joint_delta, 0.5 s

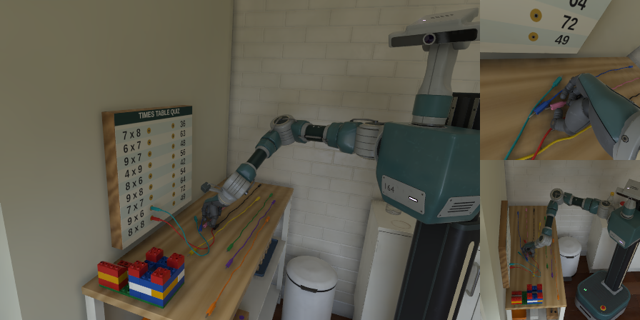R joints 88 64 -119 101 -139 72 -42, 538 -391 5, 23 6 -97, 25 -97 0, 11, tips 17 29 105, 18 65 106, 6 44 73, -10 40 65, -22 39 59. Torso joints 591. Base. Camera 667 543 511, -24 -93 -26, -97 24 5

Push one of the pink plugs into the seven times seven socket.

R485493498487493486507503t500498501i500503501m500500501r500500502l501500500 B500500500
